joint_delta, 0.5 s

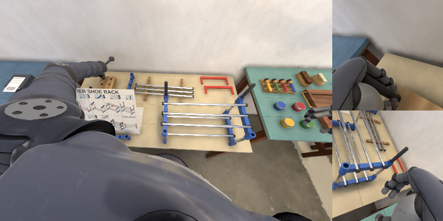R joints 44 79 -40 95 113 -73 -57, 470 -400 343, 0 0 -100, 42 91 0, 36, tips 15 21 124, 24 72 126, 6 72 125, -10 40 66, -21 39 60. L joints 49 56 -91 37 41 -40 105, 482 734 63, 7 15 -99, -17 -97 -16, 12, tips 15 -30 124, 24 -55 126, 6 -60 125, -10 -40 66, -21 -40 59. Torso joints 760. Base. Head 25 63. Camera 107 27 751, 41 19 -89, 42 -91 0

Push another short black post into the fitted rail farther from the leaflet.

R500500500500500500500499t500500500i500500500m499500500r500500500l501500499 L500500500500500500500488t500492498i499501499m500504499r500500495l500500497 B500500500
